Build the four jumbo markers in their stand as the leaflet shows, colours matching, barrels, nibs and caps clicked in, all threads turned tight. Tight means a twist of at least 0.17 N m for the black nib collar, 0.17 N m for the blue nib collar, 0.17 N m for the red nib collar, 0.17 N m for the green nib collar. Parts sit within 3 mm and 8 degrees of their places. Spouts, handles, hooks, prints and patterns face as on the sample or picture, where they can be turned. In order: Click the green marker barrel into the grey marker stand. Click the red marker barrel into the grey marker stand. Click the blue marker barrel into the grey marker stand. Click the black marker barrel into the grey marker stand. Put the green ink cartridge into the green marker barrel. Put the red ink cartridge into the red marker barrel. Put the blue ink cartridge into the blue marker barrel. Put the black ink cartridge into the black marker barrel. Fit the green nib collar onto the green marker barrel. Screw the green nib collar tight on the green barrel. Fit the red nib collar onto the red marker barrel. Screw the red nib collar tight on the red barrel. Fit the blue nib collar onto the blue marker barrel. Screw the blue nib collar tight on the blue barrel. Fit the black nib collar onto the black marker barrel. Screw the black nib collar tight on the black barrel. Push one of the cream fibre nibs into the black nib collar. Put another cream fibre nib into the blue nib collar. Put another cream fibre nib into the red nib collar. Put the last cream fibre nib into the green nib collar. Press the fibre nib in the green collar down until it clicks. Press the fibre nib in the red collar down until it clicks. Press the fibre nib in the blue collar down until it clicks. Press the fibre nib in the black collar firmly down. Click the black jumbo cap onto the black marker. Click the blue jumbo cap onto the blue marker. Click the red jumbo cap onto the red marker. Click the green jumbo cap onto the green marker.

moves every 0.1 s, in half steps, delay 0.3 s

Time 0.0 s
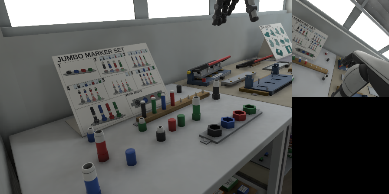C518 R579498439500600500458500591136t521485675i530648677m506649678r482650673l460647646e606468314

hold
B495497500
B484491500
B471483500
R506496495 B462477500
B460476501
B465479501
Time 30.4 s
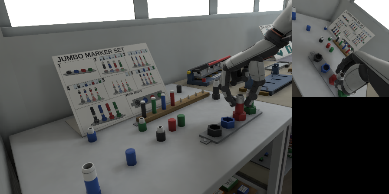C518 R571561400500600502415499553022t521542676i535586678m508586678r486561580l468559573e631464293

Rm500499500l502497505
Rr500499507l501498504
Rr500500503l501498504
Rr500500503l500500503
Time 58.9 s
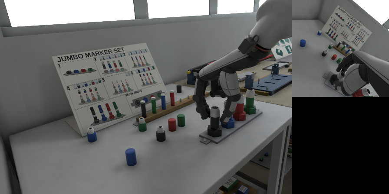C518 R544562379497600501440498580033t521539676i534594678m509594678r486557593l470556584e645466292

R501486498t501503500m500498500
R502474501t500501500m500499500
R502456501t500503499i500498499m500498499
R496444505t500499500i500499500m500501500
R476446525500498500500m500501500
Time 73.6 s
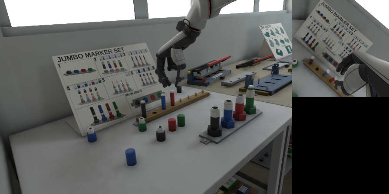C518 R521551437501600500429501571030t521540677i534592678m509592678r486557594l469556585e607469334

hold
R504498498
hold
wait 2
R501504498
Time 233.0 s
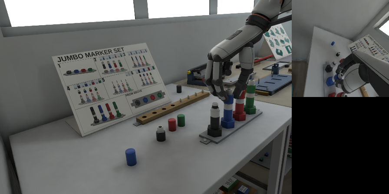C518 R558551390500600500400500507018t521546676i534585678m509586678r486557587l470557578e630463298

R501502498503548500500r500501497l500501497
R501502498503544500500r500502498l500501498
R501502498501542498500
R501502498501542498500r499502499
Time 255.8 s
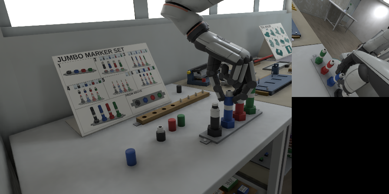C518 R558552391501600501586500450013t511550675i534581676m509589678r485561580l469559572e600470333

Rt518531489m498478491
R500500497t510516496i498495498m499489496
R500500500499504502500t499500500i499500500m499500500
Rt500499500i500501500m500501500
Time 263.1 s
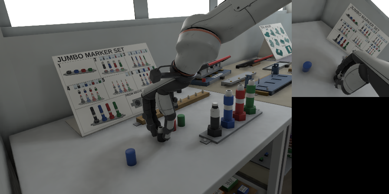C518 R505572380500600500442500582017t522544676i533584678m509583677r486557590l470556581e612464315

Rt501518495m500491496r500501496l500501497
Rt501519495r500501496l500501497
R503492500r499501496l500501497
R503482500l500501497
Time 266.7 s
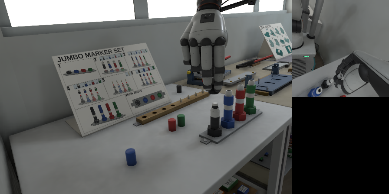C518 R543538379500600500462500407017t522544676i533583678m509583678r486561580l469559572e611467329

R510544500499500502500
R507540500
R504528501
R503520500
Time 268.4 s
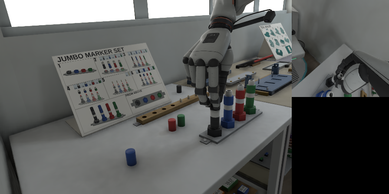C518 R544551379501600499425500434017t521544676i533583678m509582678r486561580l469559572e618464321

R503502500503568502500t500520494i499491497
R503502500503566502500
R503502500503556502500
R503502500503548500500
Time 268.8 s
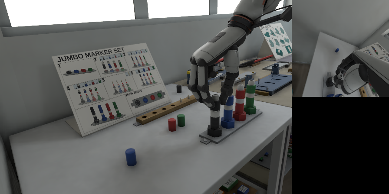C518 R544551380500600499400500499017t521544676i533583678m509582678r486561580l469559572e631463299

R503502500503544500500
R503502500503542500500
R503502500502544501500
R503502500500542500500t503519494
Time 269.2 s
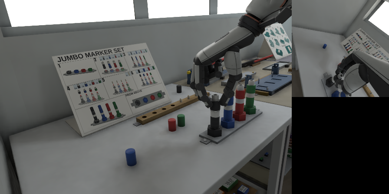C518 R544550380500600500408500539017t520545676i534582678m509583678r486561580l469559572e639465291

R503502500501542498500
R500502500501542498500
R501502498501540498500
R503502500501540498500
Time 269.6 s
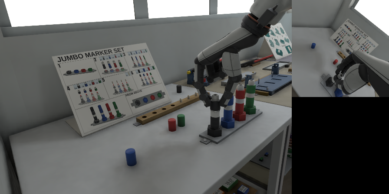C518 R544550380499600500425499566016t520545676i534583678m509583678r486561580l469559572e645467290

R503502500501544498500
R503502500501552498500
R502502501501558498500
R502502501501560498500
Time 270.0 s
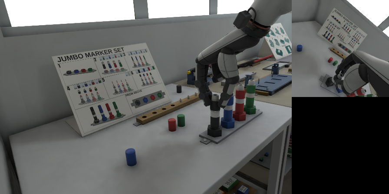C518 R544550380499600501450499587016t521545676i534583678m509583678r486561580l469559572e647467293

R502502501500570497500
R502502501500588497500
R500502500500598497500
R500502500500604497500
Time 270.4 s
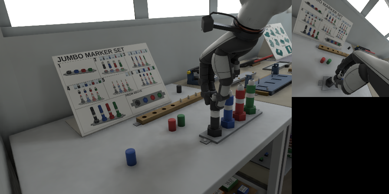C518 R544550380498600501492498600017t521545676i534583678m509583678r486561580l469559572e640464301

R500502500498606496500
R500502500497608498500
R503502500497612498500
R503502500497610498500
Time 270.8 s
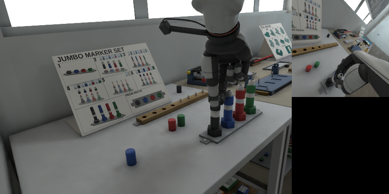C518 R544550380499600502562499578017t521545676i534583678m509583678r486561580l469559572e618463311

R500502500498610499500
R501502498497610500500
R501502498497610500500
R500502500497608500500
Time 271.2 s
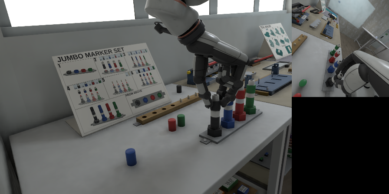C518 R545551380501600502599499516017t521545676i534583678m509583678r486561580l469559572e602467321

R500502500497604500500
R503502500498594503500
R503502500498590503500t503519495i498490497m499491497
R503500500499580502500
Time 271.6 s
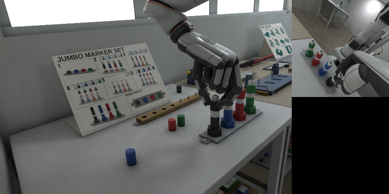C518 R544551379502600501572499430016t521545676i534583678m509583678r486561580l469559572e595473335

R503500500500566503500
R503502500499540504500
hold
R501500498500502503500
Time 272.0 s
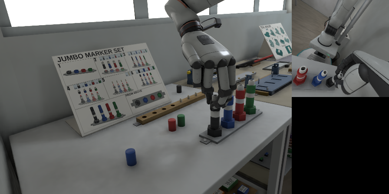C518 R544551379502600500521499402016t521545676i535583678m508583678r486561580l469559572e600472336

hold
hold
R503502500t503517495i498492497m500493497
Rt501507498i499496499m500497499
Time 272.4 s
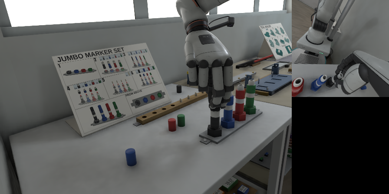C518 R544551379501600500503499400016t521545676i535582678m508582678r486561580l469559572e603470335

Rt500499500i500501500m500501500
Rt500499500i500501500
Rt500499500i500502500m500502500
Rt500498500i500502500m500502500
Rt500496500i500505500m500505500r500500501l500500501
Rt500496500i500507500m500508500r500500504l500499502
Rt500499500i499505500m500505500r500499506l501497507
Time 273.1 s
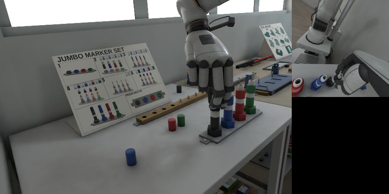C518 R544551379501600500503500400020t521542676i535584678m508584678r486561580l469559572e603470335

Rt501502500r500498505l500498504
Rr500495506l501498507
R502496501500488500500r500497506l501499506
R502494501500470500500t500501500r500498505l501499505
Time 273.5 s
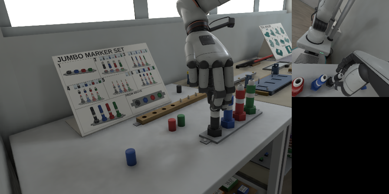C518 R544551379501600499504499400031t521539676i534591678m508592678r486560585l469557577e603470335

R500492500502446501500r500500503
R500490500502426501500r500501502
R499492502500416500500
R500496500501412498500l500500501
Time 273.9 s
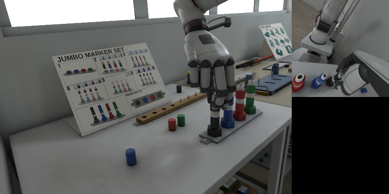C518 R544551380500600499514499401029t522541676i534591678m508592678r486556591l470556583e602471336

R500500497501408498500
R501500496501402498500
R502498497502396497500l501500500
R502496497502392497500
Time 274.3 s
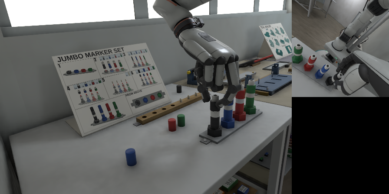C518 R544549380499600500569501428029t522541676i534591678m508592678r486557593l470555584e596472334

R502496497501392498500
R502498497501392498500
R502498497500392500500
R502496497502392501500
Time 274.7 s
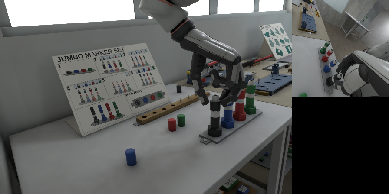C518 R544549380500600500600500508029t522541676i534591678m508592678r486557593l470555585e602467321

R504496498502392501500
R504498495502394501500
R504498495500398503500
R504496498502406504500
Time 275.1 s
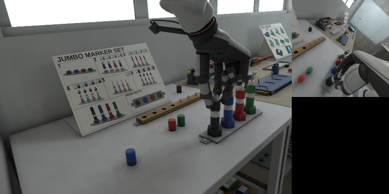C518 R544549379501600499563500578029t522541676i534591678m508592678r486557593l470555585e622463310

R504496501502416504500
R504498498500426503500
R503498500499440504500
R503498500501450506500
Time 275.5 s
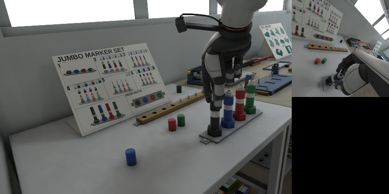C518 R544549379502600500493500600029t522541676i534591678m508592678r486557593l470555585e642465299

R503498500502454504500
R503498500500456503500
R503496502499456502500
R502498504500456503500
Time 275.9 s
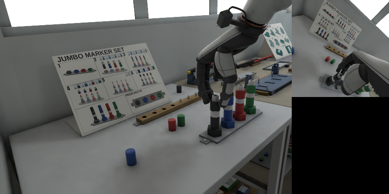C518 R544550379501600500454501589029t521541676i534591678m508592678r486557593l470555585e646466293

R500498503500458503500
R502498501499458502500
R502498501498458503500
R502500501498456503500
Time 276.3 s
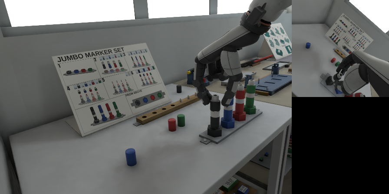C518 R545550379501600501424500565029t521541676i534591678m508592678r486557593l470555585e644467289

R502500501499452502500
R500500503499450502500
R500502503499448502500
R500502503499446502500
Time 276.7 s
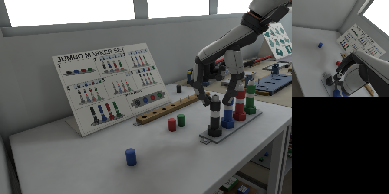C518 R545550379501600501407500536029t521541676i534591678m508592678r486557593l470555585e638465292

R502504501497446500500
R502504501497454500500
R502502501497474500500
R502500501
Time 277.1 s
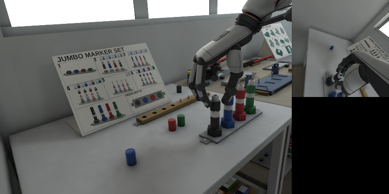C518 R545550380500600502400500496029t521541676i534591678m508592678r486557593l470555585e630463301

hold
hold
hold
hold
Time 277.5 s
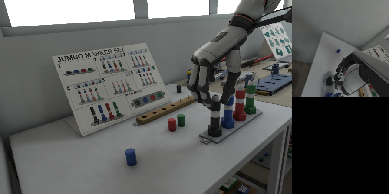C518 R545551380500600501402500479029t521541676i534591678m508592678r486557593l470555585e628463305

R501500498
hold
R501500498
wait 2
Rt500501500i500497500m501498500
Rt500504500i500494500m501495500
Rt500504500i500494500m500495500
Rt500504501i500494500m500494500
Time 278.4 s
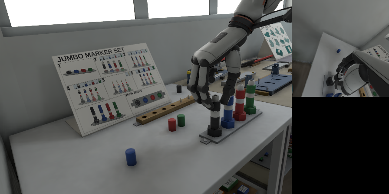C518 R545551379500600500402500479028t521541676i534591678m508591678r486557593l470555585e628463305

Rt500504500i500499499m500499499
Rt500505498i499496498m500497498l500500499
Rt501512496i499492497m499494497r500500496l500500497
Rt501518494i498488497m499490496l501500496
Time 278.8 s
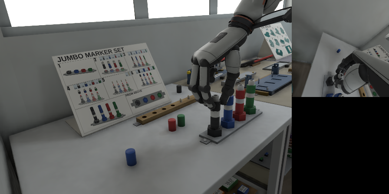C518 R545551379500600500402500479020t522545677i534586679m509586679r486557593l470555585e628463305

Rr500500496l501501496
R503498500500512500500t502518495i498489497r500500496l501501496
R503498500500528500500r500500496l501501496
R503498500500542500500t502518494r500501496l500501497
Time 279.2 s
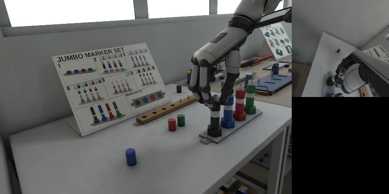C518 R545551379500600500402500479017t522547676i534585678m509585677r486557590l470556581e628463305

R501500498500552500500r500501496l500501497
R501500498503556500500
R501500498503556500500r499501497l500501497
R502500497503550500500
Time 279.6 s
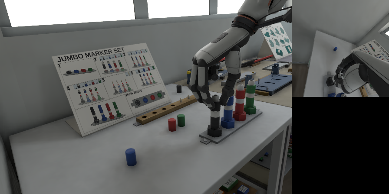C518 R545551379500600499400500504017t521547676i534585678m509585677r486558585l470557576e633464298

R503500500503544500500r499502498l500501498
R503500500503542500500
R501502498501542498500
R501502498501542498500t503518495r500502499
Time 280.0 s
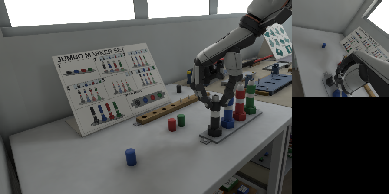C518 R545551379500600500409500542017t521547676i534585678m509585677r486559581l469558573e640466290

R501502498501542498500
R501502498501542498500
R501502498501542498500
R501502498501542498500
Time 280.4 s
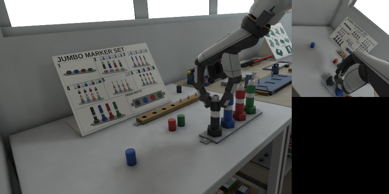C518 R545551379500600500425500566017t521547676i534584678m509585677r486560580l469559573e644467289

R501502498501542498500
R501502498500550497500
R501502498500562497500
R500502500501568498500
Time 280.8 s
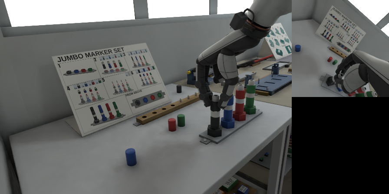C518 R544551379499600500453499588016t521547676i534584678m509585677r486561580l469559572e647466293

R498502499500580497500
R498502499498594499500
R497502500500600497500
R499502502498604496500
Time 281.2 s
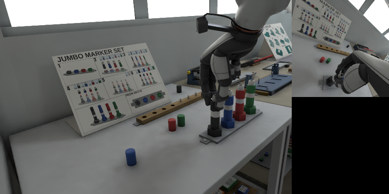C518 R544551379499600501500499600017t521547676i534584678m509585677r486561580l469559572e638464302

R499502502497608498500
R499502502497608498500
R499502502497608498500
R499502502497606498500t504518494i497489496
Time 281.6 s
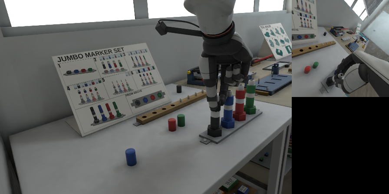C518 R544551379499600501570500571017t521547676i534584678m509585677r486561580l469559572e615464313

R502502501496608499500
R502502501497608500500
R502502501497606500500
R502502501497608500500
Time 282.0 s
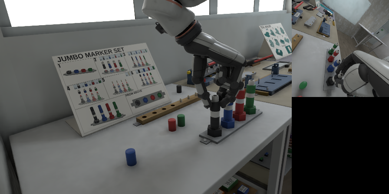C518 R544551380500600502600500508017t521547676i534584678m509585677r486561580l469559572e600468322

R502502501498602503500
R504502501498594503500
R504500501498586503500
R503500500499574504500
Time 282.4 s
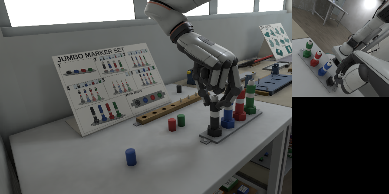C518 R544551380501600501566500425017t522547676i533585678m509585677r486561580l469559572e596473335

R503500500499558504500
R503500500499530504500
R502500501500508503500
R500500500
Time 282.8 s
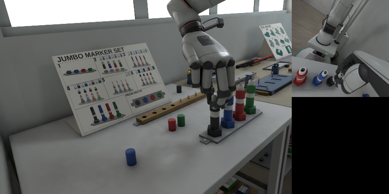C518 R544551380501600501512500401017t522547676i533585678m508585677r486561580l469559572e602471336

hold
Rt501512497i499492498m500495499
Rt500503500i500498500m500499500
Rt500499500i500501500m500501500
Rt500499500i499501500m500501500
